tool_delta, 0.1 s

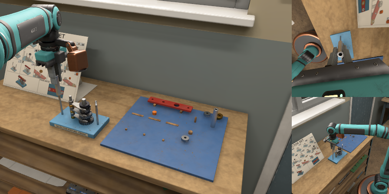R -319 439 826, 0 100 0, 37 0 93, 17. Base. Camera 619, 1 52 85, 100 -3 0

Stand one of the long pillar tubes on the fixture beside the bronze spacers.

R500500526500500500492 B500500500
